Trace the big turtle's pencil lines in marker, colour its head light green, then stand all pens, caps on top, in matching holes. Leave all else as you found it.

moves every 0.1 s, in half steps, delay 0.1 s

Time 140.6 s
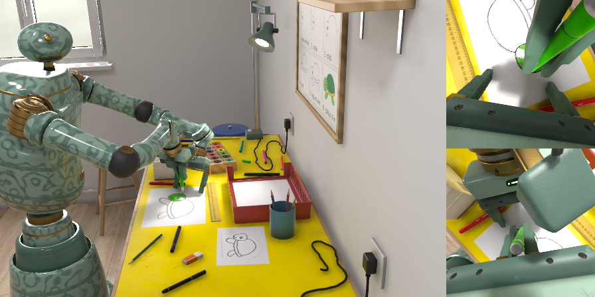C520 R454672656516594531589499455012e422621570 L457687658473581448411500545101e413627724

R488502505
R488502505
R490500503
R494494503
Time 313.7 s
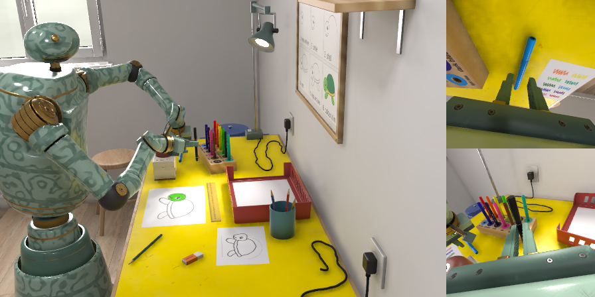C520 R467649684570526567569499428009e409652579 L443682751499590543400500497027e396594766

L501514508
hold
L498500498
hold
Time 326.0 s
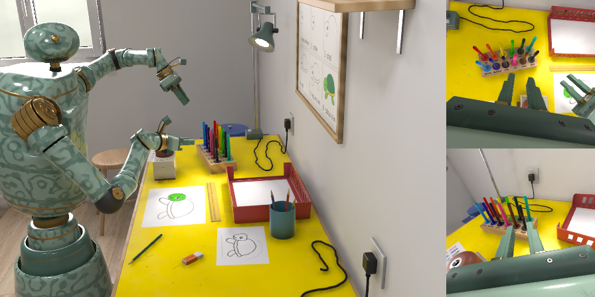C520 R462646682570525567569499428023e405654579 L456619723553585494487501401023e375581776

hold
hold
hold
hold
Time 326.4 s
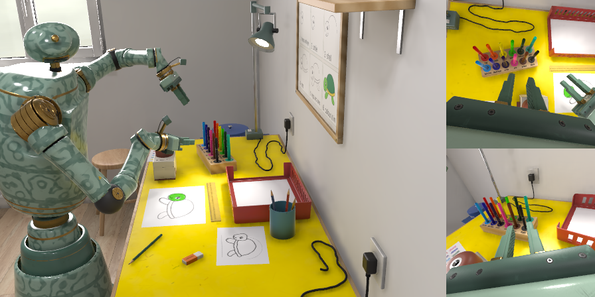C520 R462646682570525567569499428023e405654579 L456620723553585494487501401023e375581776

done
